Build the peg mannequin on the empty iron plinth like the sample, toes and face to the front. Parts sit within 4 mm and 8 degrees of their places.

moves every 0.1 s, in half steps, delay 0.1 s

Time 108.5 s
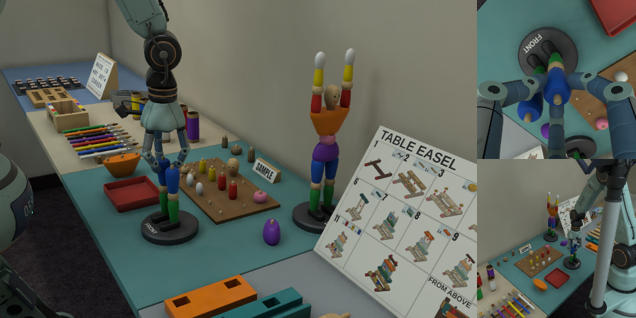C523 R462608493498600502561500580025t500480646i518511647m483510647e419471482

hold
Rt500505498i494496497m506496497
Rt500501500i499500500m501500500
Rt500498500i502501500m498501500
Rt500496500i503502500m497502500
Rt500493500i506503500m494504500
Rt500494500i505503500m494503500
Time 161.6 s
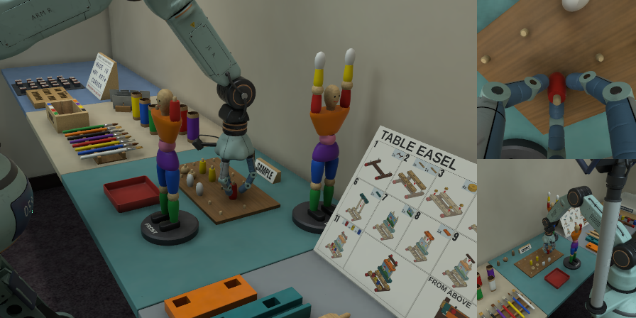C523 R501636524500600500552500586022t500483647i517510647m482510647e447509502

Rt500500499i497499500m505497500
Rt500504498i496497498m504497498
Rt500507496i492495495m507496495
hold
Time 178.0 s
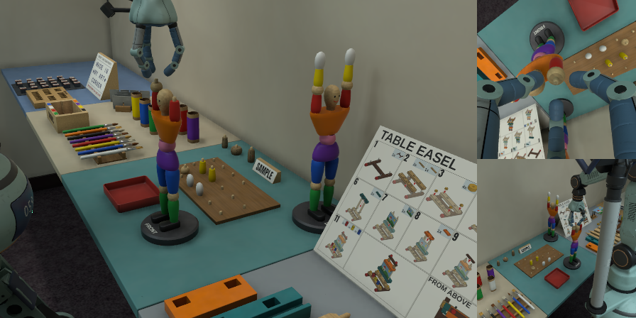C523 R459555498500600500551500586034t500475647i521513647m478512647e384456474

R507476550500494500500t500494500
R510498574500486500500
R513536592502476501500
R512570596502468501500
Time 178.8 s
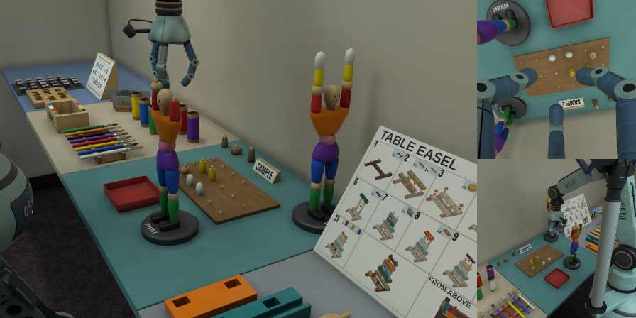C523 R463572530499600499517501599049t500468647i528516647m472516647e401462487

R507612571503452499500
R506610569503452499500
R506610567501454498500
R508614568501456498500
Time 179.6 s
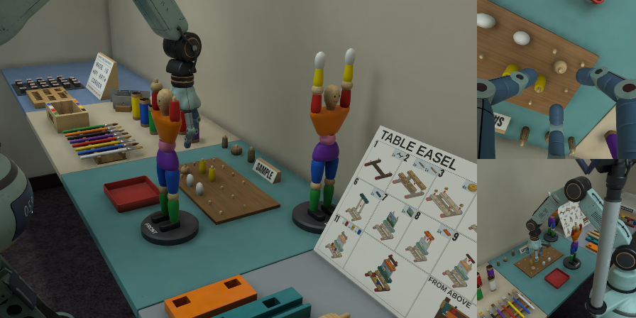C523 R466620559499600499455501590049t500468647i528516647m472516647e425490517

R502560513503494499500
R501540504
R500518500
hold
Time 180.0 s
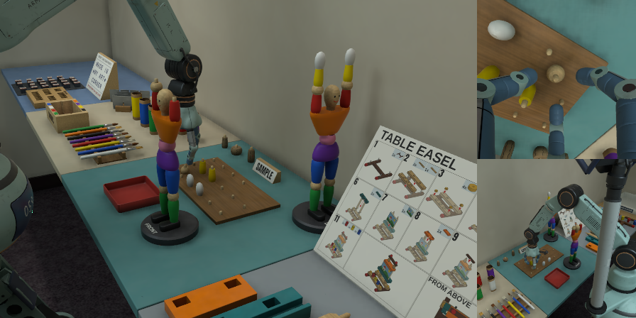C523 R467632562500600500452500588049t500468647i528516647m472516647e429500523

R500500500
hold
R500502500t500505500i495497500m505497500
R501512498
R501524498t500505500i495497500m505497500
R503532499t500505500i495497500m505497500
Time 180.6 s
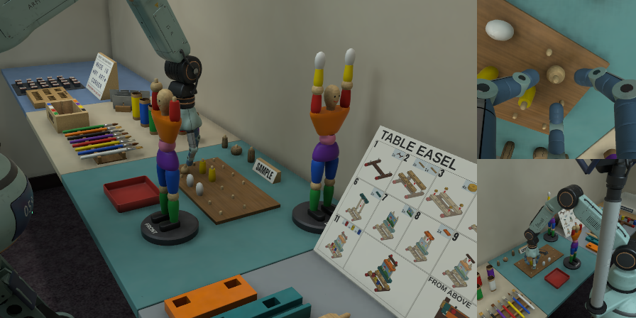C523 R467633561500600500452500588042t500471647i525515647m475514647e430501523

R503534499t500505500i495497500m505497500
R500528500t500505500i495497500m505497500
R498518499t500505500i494497500m506497500
R498510499t500505500i494497500m506497500
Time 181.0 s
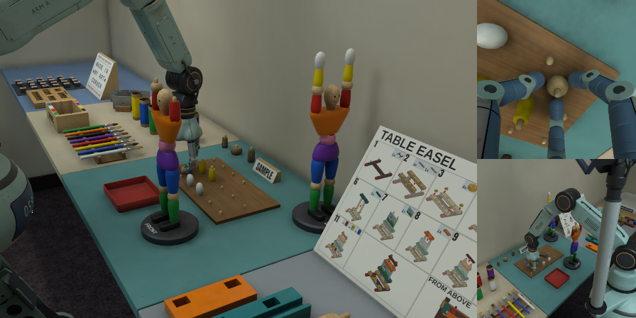C523 R467640561500600500452500588030t500477647i520512647m480511647e432506525

Rt500505500i494496500m506497500
Rt500506500i494496499m506497499
Rt500503498i495497497m505497497
Rt500502498
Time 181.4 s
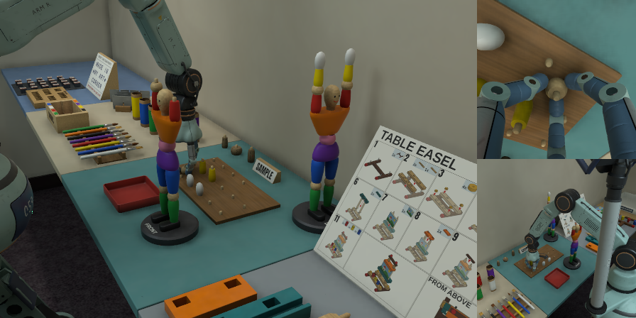C523 R467640561500600500452500588022t500481648i516510648m483510648e432507525

hold
Ri497498498m504498498
hold
R500500500
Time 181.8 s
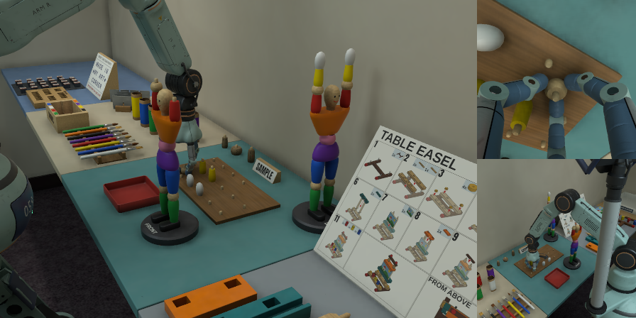C523 R467641561500600500452500588021t500481647i515509647m484509647e432507525

hold
hold
R501478498
R500452494
R500420481
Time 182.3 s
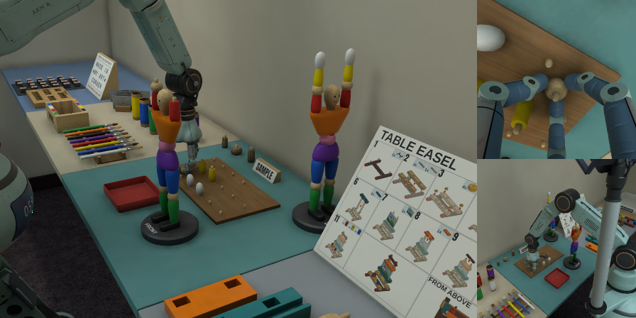C523 R467639561500600500452500588021t500481647i516509647m484509647e432506524

R500396466
R500384452
R501384437
R502388427
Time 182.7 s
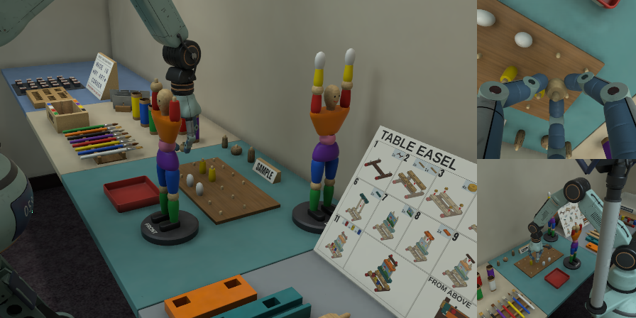C523 R467618554500600501452500588021t500481647i516509647m484509647e426489515

R503392423
R504394420m503497499
R505394418
R505396416
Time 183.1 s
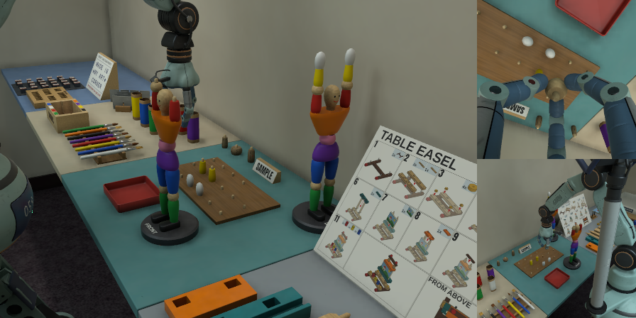C523 R467594538501600501452500588021t500481647i516509647m484509647e415473499

R508398414
R510398413
R513398412
R512404407
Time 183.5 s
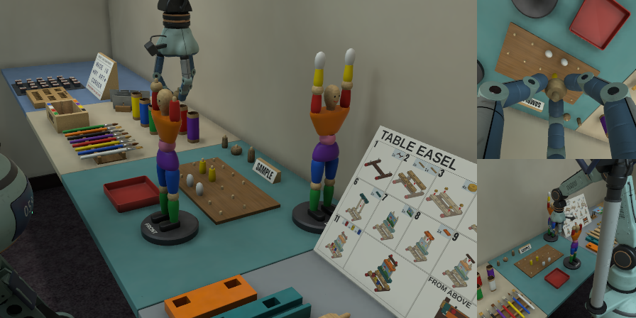C523 R468572520500600501452500588021t500481647i516509647m484509647e403463485

R512414401
R511432390
R509458383
R505496397
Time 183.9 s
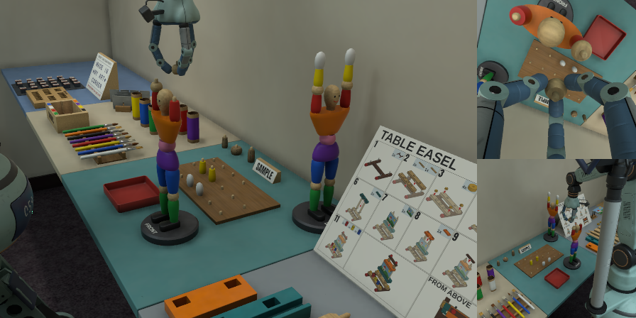C523 R470553498500600501452500588021t500481647i516509647m484509647e392458476

R502528421
R502538454
R502532482
R501516496
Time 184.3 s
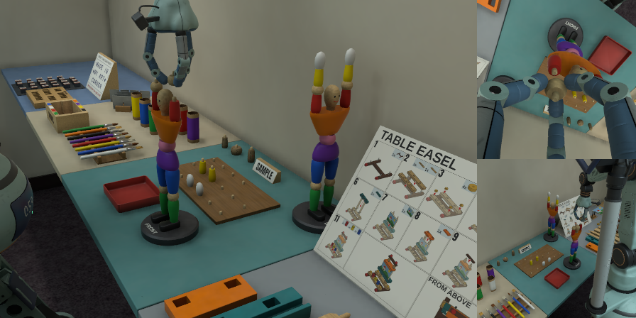C523 R471556481500600500452500588021t500481647i516509647m484509647e392458474

R500506500
hold
hold
hold
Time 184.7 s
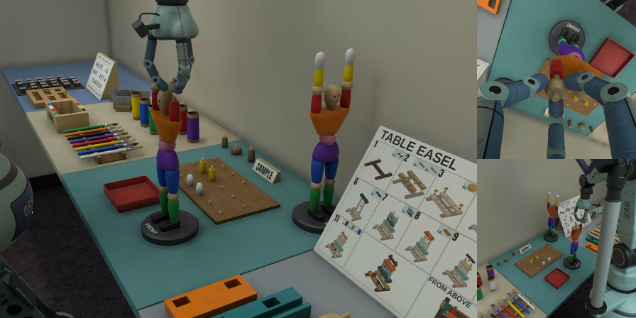C523 R471559480500600500452500588021t500481647i516509647m484509647e393458474

R500502500
R500506500
R500510500
R500510500
R500510500
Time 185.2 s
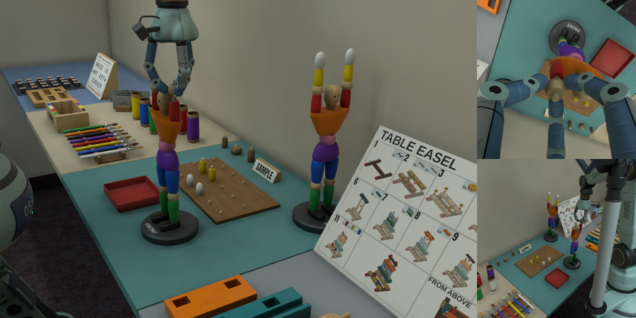C523 R471560480500600500452500588021t500481647i516509647m484509647e393458474

R500508500
R500508500
R500508500
R500508500
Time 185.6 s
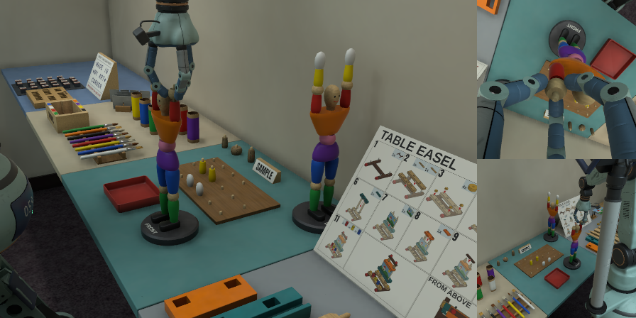C523 R471562480500600500452500588021t500481647i516509647m484509647e394458474

R500508500
hold
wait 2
Rt500502499i499499499m502499499
Rt500501500i499500500m501500500
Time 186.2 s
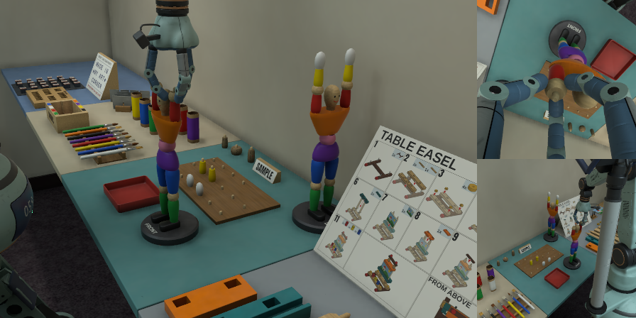C523 R471563480500600500452500588021t500481647i516509647m484509647e395459474

Rt500498500i502501500m498501500
Rt500495500i504502500m496502500
Rt500495500i504502500m495502500
Rt500497500i504502500m496502500
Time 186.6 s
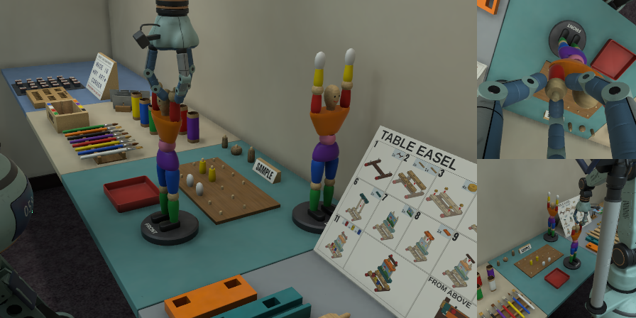C523 R471563480500600500452500588025t500479647i517510647m482510647e395459474

hold
hold
R500498500
R500494500
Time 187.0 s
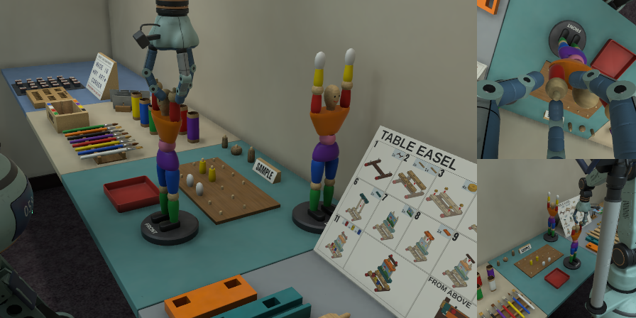C523 R471563480500600500452500588033t500476647i521512647m478512647e395459474

R498484499
R498476499
R500470500
R500470500
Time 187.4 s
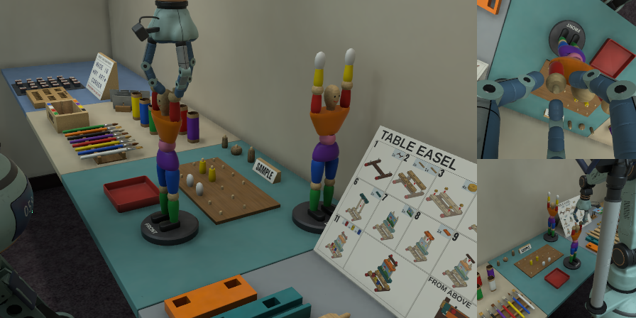C523 R471559480500600500452501588033t500476647i521512647m478512647e393458474

R502478501
R500490500
hold
hold
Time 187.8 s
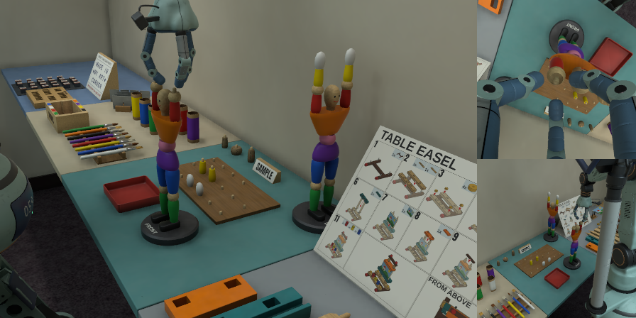C523 R471555480500600500452500588033t500476647i521512647m478512647e391458474

R501484509t500495500i505503500m496503500
R504468520t500494500
R506470548
R510486576500502500500t500498500
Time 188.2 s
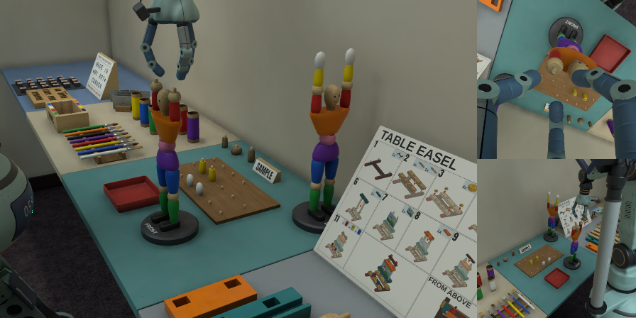C523 R471551483501600500452501588041t500471647i525514647m475514647e390457474

R513518598500504500500
R515548605502506501500
R515570601502506501500
R513582594500506500500
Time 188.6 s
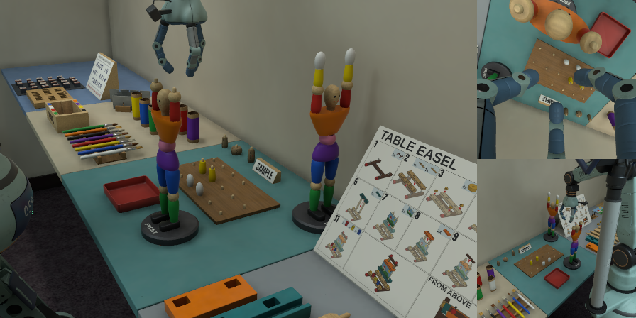C523 R474557504500600499455500589044t500470647i526515647m474515647e397459478

R511588587500508500500
R511592587503508499500
R510594583503508499500
R510596583503508499500
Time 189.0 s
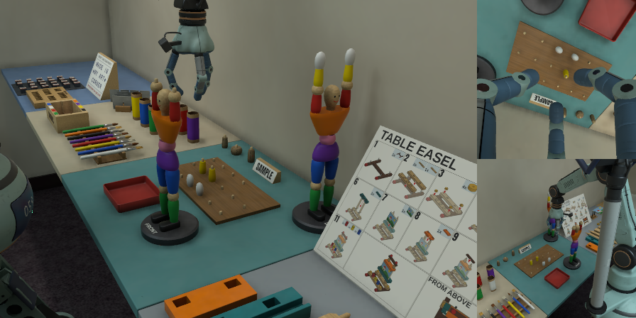C523 R477576524500600499460501591044t500470647i526515647m474515647e410466488

R510596583503508499500
R507596584501510498500
R505594583500508500500
R503596585502508501500
